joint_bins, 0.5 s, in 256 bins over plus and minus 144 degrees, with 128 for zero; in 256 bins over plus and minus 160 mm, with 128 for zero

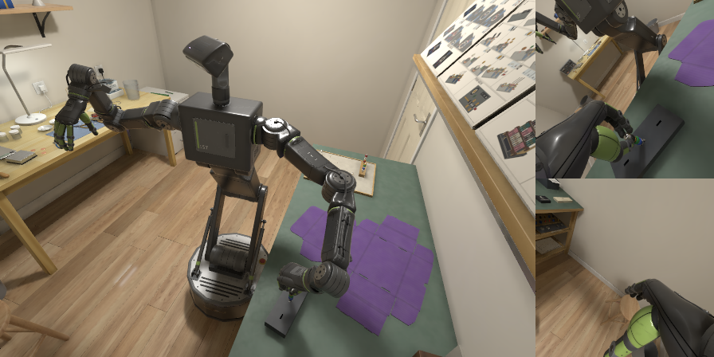R joints -25 68 82 129 93 -110 18, 257 -440 342, 0 0 -100, 100 0 0, 96, tips 15 -12 123, 21 106 124, 4 106 125, -13 107 122, -28 104 102. L joints 77 55 -86 58 120 -99 -121, 455 394 96, 1 -1 -100, 54 84 0, 7, tips 15 -36 124, 24 -58 125, 6 -58 125, -10 -43 55, -22 -41 51. Torso joints 449. Base. Camera 904 384 835, -78 -16 -60, -25 97 6

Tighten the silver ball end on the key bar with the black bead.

128 128 128 128 128 128 128 255 128 128 128 128 128 128 128 128 128 128 128 128 128 128 128 129 129 126 129 130 130 131 0 128 132 129 129 126 128 128 126 129 128 128 128 128 128 128 127 128 128 128
